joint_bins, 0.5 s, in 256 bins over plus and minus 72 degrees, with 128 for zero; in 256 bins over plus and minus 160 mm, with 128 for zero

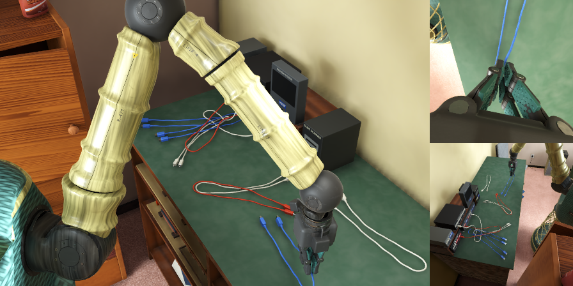R joints 156 15 -88 125 35 -46 48, 143 -726 941, 1 1 -100, 29 -96 -1, 3. Torso joints 496. Base. Camera -583 -614 1862, 78 11 -62, 11 -99 -3

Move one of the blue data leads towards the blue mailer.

126 149 115 131 150 137 109 0 128 128 128 128
